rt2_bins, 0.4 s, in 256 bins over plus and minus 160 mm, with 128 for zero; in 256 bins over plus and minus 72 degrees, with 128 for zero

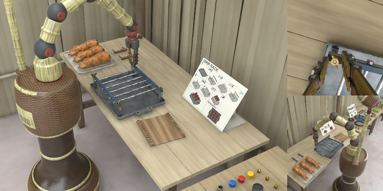R 643 -144 129, 0 -1 -100, -1 -100 1, 32. Base. Camera -1038 -1673 1462, 62 53 -58, 65 -76 0

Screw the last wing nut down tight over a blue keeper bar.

0 128 128 131 128 129 181 162 128 128 128
